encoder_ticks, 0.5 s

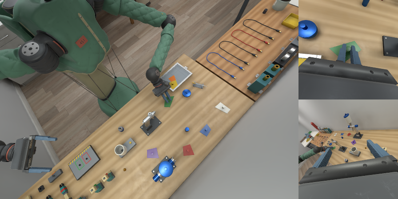R joints 80 137 -86 138 -29 24 -47, 389 -595 350, 87 36 -33, 28 -92 -27, 110. L joints 52 31 -78 119 -159 73 59, 687 -65 26, 62 -31 -72, -45 -89 0, 14. Torso joints 631. Base. Camera 829 -409 911, -27 31 -91, 90 43 -12
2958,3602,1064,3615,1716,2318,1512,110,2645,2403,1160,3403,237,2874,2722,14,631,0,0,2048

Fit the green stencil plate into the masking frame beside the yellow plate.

2959,3603,1064,3616,1716,2319,1512,110,2700,2445,1161,3419,378,2770,2564,0,631,0,0,2048
